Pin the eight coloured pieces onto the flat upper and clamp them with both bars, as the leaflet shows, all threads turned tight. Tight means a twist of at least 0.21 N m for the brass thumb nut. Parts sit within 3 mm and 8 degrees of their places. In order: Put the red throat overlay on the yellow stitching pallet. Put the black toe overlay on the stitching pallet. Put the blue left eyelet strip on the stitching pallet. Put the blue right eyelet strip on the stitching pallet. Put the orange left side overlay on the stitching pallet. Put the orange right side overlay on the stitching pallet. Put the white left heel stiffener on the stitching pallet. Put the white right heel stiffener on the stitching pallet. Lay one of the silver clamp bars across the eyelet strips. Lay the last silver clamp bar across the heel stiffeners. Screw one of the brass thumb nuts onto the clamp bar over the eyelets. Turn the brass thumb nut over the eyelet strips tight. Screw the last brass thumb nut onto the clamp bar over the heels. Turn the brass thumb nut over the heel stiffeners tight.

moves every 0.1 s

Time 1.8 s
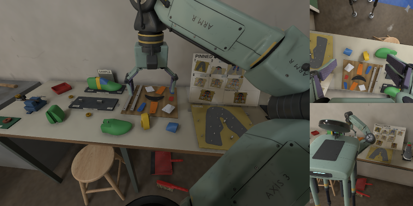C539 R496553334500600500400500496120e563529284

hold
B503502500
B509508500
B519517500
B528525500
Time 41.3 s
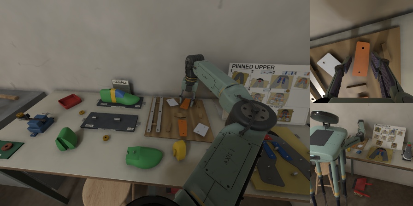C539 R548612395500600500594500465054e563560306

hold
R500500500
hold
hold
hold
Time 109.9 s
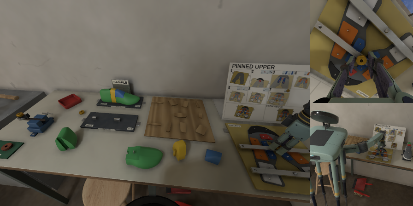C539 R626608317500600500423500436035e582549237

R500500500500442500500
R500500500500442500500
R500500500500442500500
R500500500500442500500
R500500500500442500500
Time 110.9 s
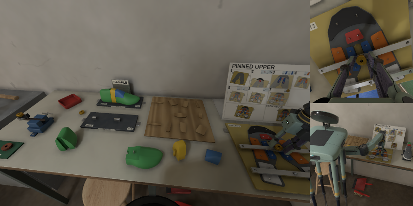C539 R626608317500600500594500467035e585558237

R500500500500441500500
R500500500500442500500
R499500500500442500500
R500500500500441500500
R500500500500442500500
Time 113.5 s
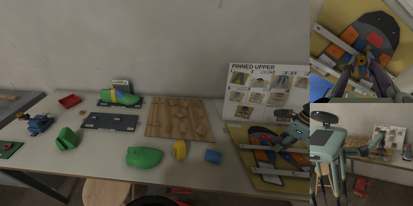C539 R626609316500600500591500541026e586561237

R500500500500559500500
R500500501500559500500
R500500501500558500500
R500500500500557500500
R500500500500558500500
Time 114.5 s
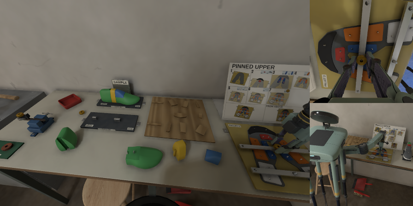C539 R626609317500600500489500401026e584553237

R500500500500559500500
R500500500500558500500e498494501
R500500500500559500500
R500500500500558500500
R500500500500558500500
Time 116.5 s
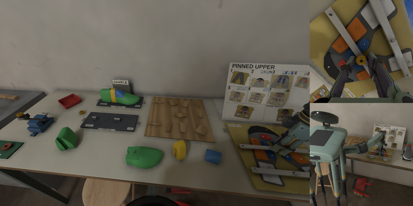C539 R626608317500600500447500415035e583551237

R500500501500442500500
R500500500500442500500
R500500500500442500500
R500500500500442500500
R499500500500441500500
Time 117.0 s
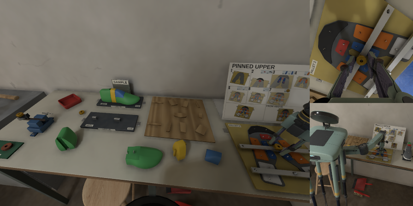C539 R626608317500600500547500412035e584556237

R499500500500441500500
R500500500500442500500
R500500500500443500500
R500500500500442500500
R500500500500442500500
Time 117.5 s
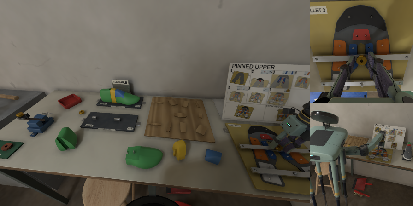C539 R626608317500600500600500497035e585559237

R500500500500441500500
R500500500500441500500
R500500500500441500500
R500500500500440500500
R500500500500440500500
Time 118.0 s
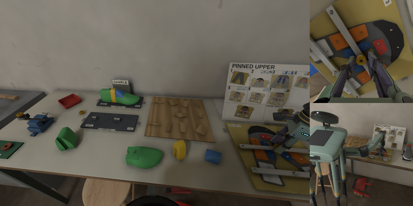C539 R626608317500600500551500586035e586562237

R500500500500442500500
R500500500500443500500
R500500500500446500500
R500500500500464500500
R500500500500486500500
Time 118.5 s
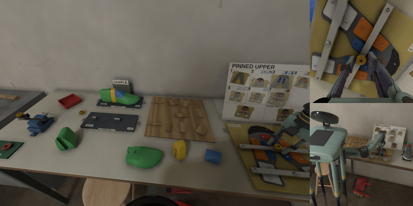C539 R626608317500600500462500592035e586564237

hold
hold
R500500499500502500480
R500500499500505500500
R500500500500511500500
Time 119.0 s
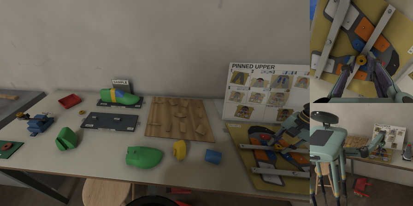C539 R626608316500600500462500593028e586564237

R500500500500519500500
R500500501500535500500
R500500501500550500500
R500500501500556500500e500500500
R500500501500558500500
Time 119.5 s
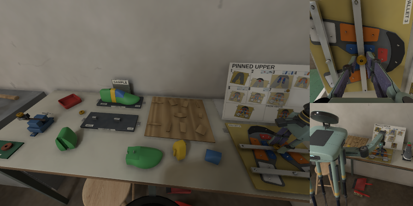C539 R626608316500600500529500596026e586563237

R500500501500558500500
R500500500500559500500
R500500500500558500500
R500500500500559500500
R500500500500559500500
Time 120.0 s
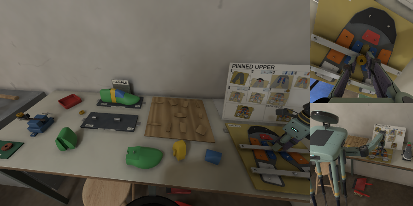C539 R626609317500600500598500522026e585561236

R500500500500559500500
R500500500500559500500
R500500500500558500500
R500500500500559500500
R500500500500559500500
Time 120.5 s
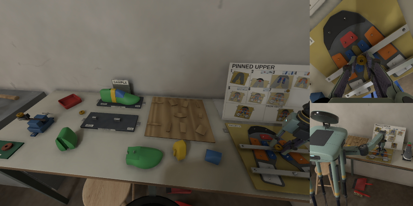C539 R626609317500600500567500426026e585557237

R500500500500559500500
R500500500500559500500
R500500500500558500500
R500500500500559500500
R500500500500559500500
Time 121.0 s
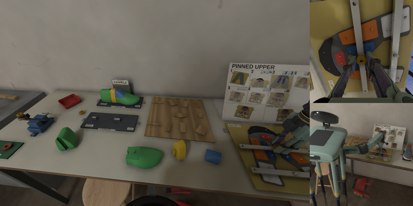C539 R626609317500600500468500405026e584553237

R499500500501559500500
R499500500501558500500
R500500500500559500500
R500500501500558500500
R500500501500554500500e498494502
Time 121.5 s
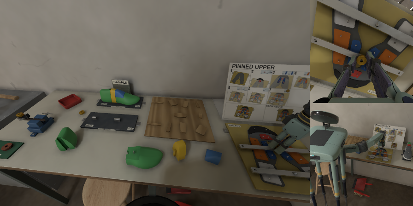C539 R626609316500600500402500481026e582548237

R500500501500536500500
R500500501500515500500
hold
hold
R500500501500497500510
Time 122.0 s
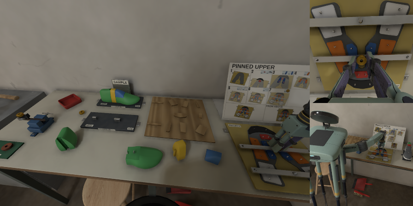C539 R626609316500600500401500514026e582547238

R500500501500495500509
R500500500500489500500
R500500499500480500500
R500500499500465500500
R500500500500450500500
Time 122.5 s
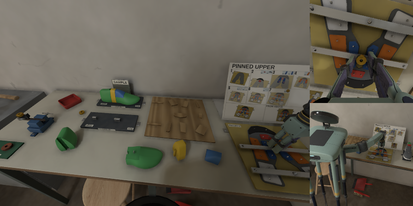C539 R626609317500600500402500482035e582549237

R500500501500443500500
R500500500500441500500
R500500500500442500500
R500501500500441500500
R500501500500441500500
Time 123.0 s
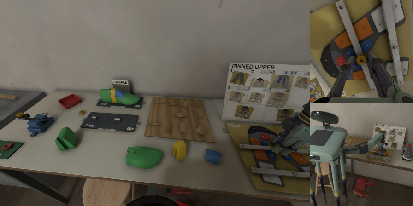C539 R626609317500600500466500406035e584553237

R500500500500441500500
R500500500500441500500
R500500500500442500500
R500500500500442500500
R500500500500441500500
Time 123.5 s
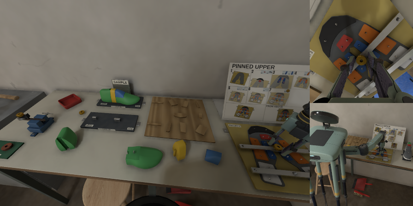C539 R626609317500600500565500424035e585557237

R499500500500440500500
R499500500500442500500
R500500500500442500500
R500500500500442500500
R500500500500441500500
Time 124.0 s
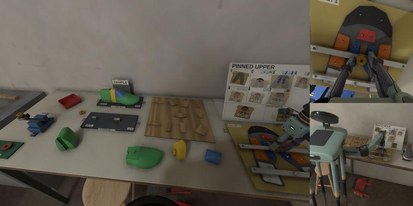C539 R626609317500600500598500522035e585560237

R500500500500442500500
R500500500500442500500
R500500500500441500500
R500500500500441500500
R501500500500441500500
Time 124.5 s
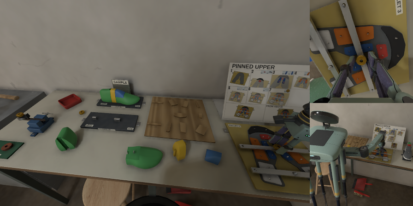C539 R626609317500600500529500596035e586563237

R501500500500441500500
R500500500500445500500
R500501500500466499500
R500500500500486499500
hold
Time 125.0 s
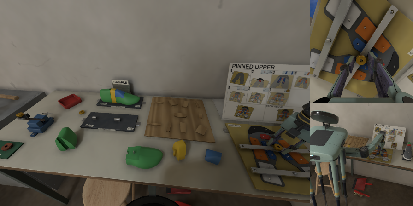C539 R626609317500600500457500590035e586564237

hold
R500500500500502500480
R500500500500504500500
R500501500500511500500
R500501500500520500500
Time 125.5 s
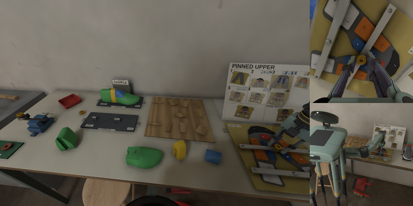C539 R626609316500600500464500593027e586564237

R499500501500535501500
R499500501500550501500
R499500501500556500500
R499500501500559500500
R500500501500558500500e499498499
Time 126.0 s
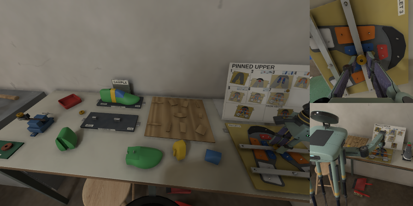C539 R626609316500600500546500589026e586562237

R500500501500560500500
R500500501500560500500
R500500501500559500500
R500501501500559500500
R500501501500559500500
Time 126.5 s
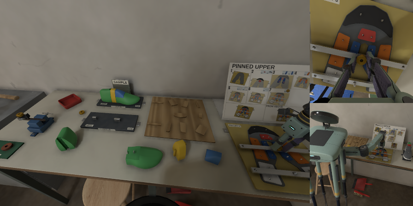C539 R626609316500600500600500502026e585560237

R500501501500559500500
R500501501500558500500
R500501501500557499500
R500501501500559499500e499496500
R500501501500558500500
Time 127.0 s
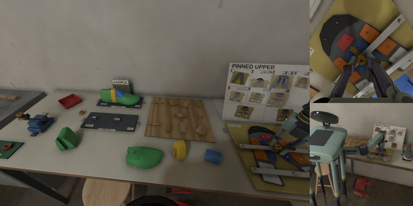C539 R626609317500600500552500414026e585557237

R500501501500560500500
R500501500500559500500
R500501500500559500500
R500501500500559500500
R500501500500559500500
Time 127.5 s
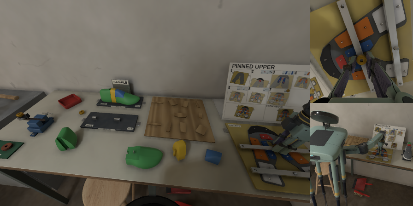C539 R626609317500600500449500414026e584553237

R500501500500558500500
R500501500500559500500
R500501500500558500500
R500501500500555500500
R500501500500536500500
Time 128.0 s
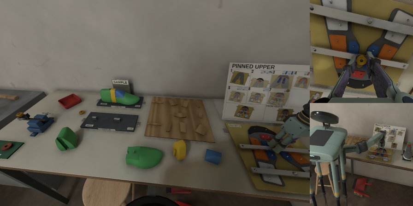C539 R626609317500600500400500500026e582547238

R500501500500514500500
hold
hold
R500500500500498500510
R500500500500495500509
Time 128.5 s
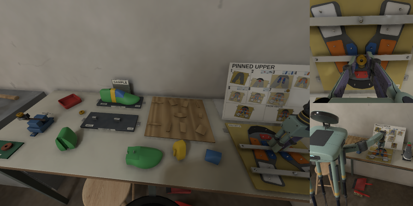C539 R626609317500600500401500512027e582547238

R500500500500488500500
R500500500500480500500e503507499
R500500500500465500500
R500500500500450500500
R500500500500443500500
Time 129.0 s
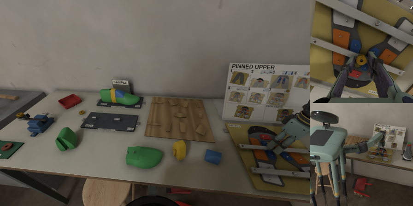C539 R626609317500600500407500462035e583550237

R500500500500442500500
R500500500500440500500
R500500500500441500500
R500500500500440500500
R500501501500441500500
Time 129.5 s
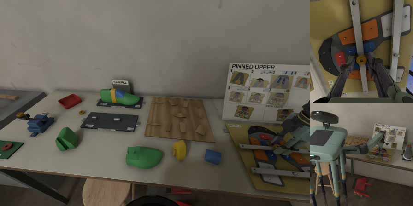C539 R626609317500600500488500401035e584555237

R500500500500442500500
R499500500500441500500
R500500500500442500500
R500500500500440500500
R500500500500440500500
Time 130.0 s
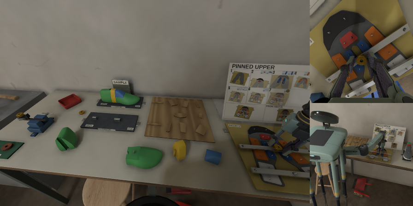C539 R626609317500600500581500441035e585558237

R500501500500441500500
R500500500500441500500
R500500500500441500500
R500500500500442500500
R500500500500442500500
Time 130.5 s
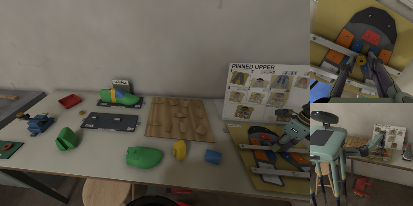C539 R626609317500600500591500542035e586561237

R500500500500441500500
R500500500500441500500
R500500500500440500500
R500500500500440500500
R500500500500442500500
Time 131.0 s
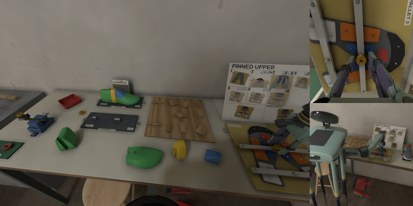C539 R626609317500600500506500600035e586564237

R500500500500442500500
R500500500500441499500
R500500500500444499500
R500500500499465500500
hold
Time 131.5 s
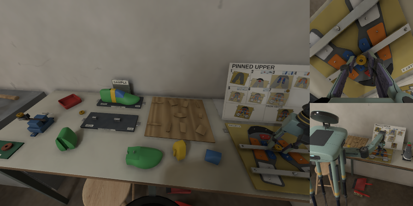C539 R626609317500600500423500564035e586565237

R500500500500498500500
hold
R500500500500501500480
R500501500500502500500
R500501500500504500500
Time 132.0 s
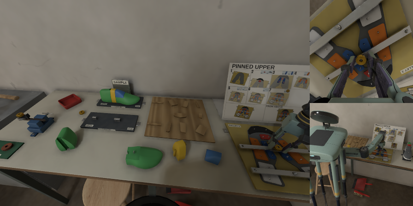C539 R626609317500600500423500564030e586565237

R500500500500511500500
R499500500500520500500
R499500500500535500500
R499500500500550500500
R499500500500557500500e500500500
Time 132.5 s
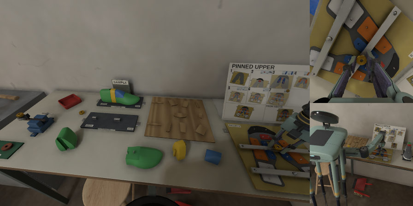C539 R626609316500600500463500593026e586564237

R499500500500559500500
R499500501500560500500
R499500501501561500500
R499500501501559500500
R499500501501560500500
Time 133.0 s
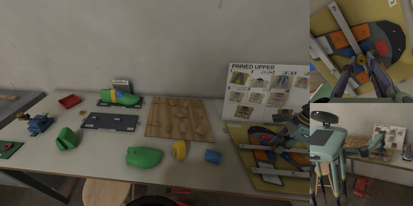C539 R626609316500600500563500578026e586563237

R499500501501560500500
R500500501500558500500
R500500501500559500500
R500500501501559500500
R500500501501559500500
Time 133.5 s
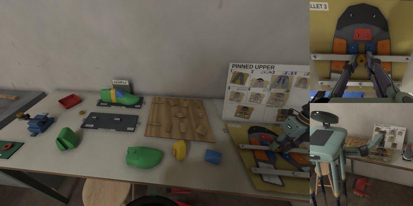C539 R626609316500600500598500482026e585560237

R500500501500560500500
R500500501500559500500
R500500501500558500500
R500500501500560500500
R500500500500559500500
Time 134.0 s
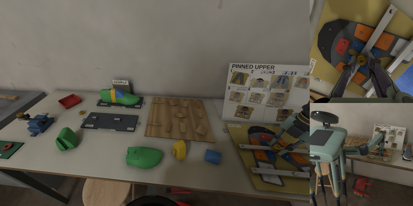C539 R626610317500600500531500405027e585557237

R500500501500559500500
R500500500500561500500
R500500500500561500500e499494502
R500500500500561500500
R499500501500561500500
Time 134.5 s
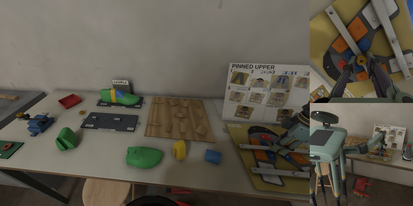C539 R626609317500600500432500427027e584553237

R500500500500556500500
R500500501500537500500
R500500500500515500500
hold
hold
